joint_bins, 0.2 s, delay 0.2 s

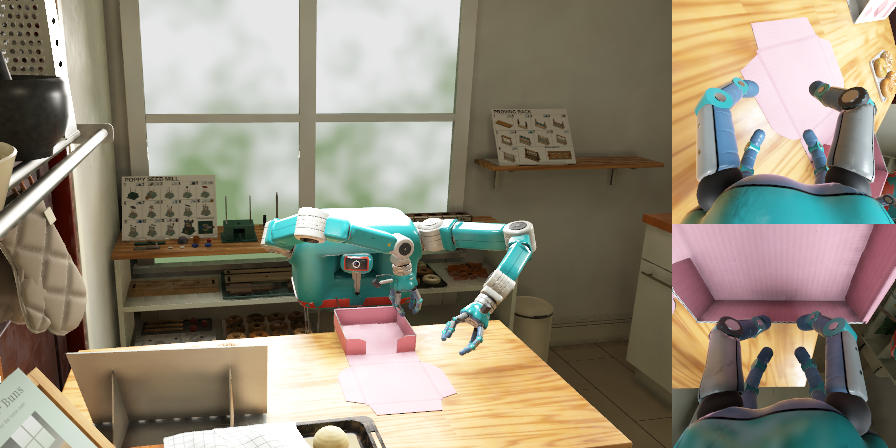R joints 120 16 -88 97 111 -63 -34, 315 115 95, 0 15 -99, -71 70 11, 42, tips 0 -28 123, 28 0 123, 0 27 123, -28 0 123. L joints 90 68 -89 92 -48 33 -44, 589 180 105, 33 -68 -65, 27 -59 76, 73, tips 0 43 123, 43 0 123, 0 -43 123, -43 0 123. Torso joints 308. Base. Camera 2129 -434 891, -95 17 -27, 17 99 2

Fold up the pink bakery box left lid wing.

128 128 128 128 128 128 128 84 128 128 128 128 128 128 128 128 128 128 128 128 128 128 128 128 128 128 128 148 128 128 128 128 128 128 128 128 128 128 128 128 128 140 128 128
